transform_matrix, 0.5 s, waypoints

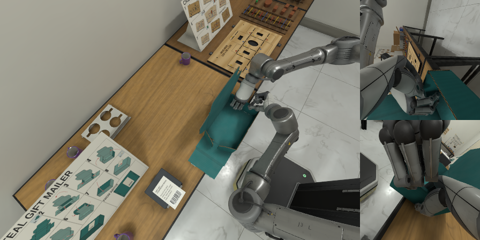R 556 -129 750, 7 -1 -100, -4 100 -2, 5, tips 18 45 133, 26 66 135, 7 66 134, -11 65 130. L 509 -132 809, 69 -2 -72, 3 100 0, 0, tips 19 -43 118, 20 -54 119, 7 -49 69, -11 -46 61. Base. Camera 528 393 1548, 27 -31 -91, -81 -58 -4
right matrix: -0.997 -0.039 0.069 0.556 -0.040 0.999 -0.013 -0.129 -0.068 -0.015 -0.998 0.750; gripper: 0.005; thumb: 0.018 0.045 0.133; index: 0.026 0.066 0.135; middle: 0.007 0.066 0.134; ring: -0.011 0.065 0.130
left matrix: -0.721 0.033 0.693 0.509 0.027 0.999 -0.020 -0.132 -0.693 0.004 -0.721 0.809; gripper: 0.000; thumb: 0.019 -0.043 0.118; index: 0.020 -0.054 0.119; middle: 0.007 -0.049 0.069; ring: -0.011 -0.046 0.061
base: 0.000 0.000 0.000

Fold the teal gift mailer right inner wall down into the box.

right matrix: -0.997 -0.036 0.067 0.556 -0.037 0.999 -0.014 -0.130 -0.067 -0.017 -0.998 0.751; gripper: 0.013; thumb: 0.017 0.041 0.133; index: 0.026 0.072 0.135; middle: 0.007 0.072 0.134; ring: -0.011 0.071 0.130
left matrix: -0.841 0.003 0.541 0.496 -0.018 0.999 -0.033 -0.082 -0.541 -0.037 -0.840 0.848; gripper: 0.033; thumb: 0.014 -0.017 0.122; index: 0.016 -0.084 0.123; middle: 0.007 -0.048 0.080; ring: -0.011 -0.043 0.072
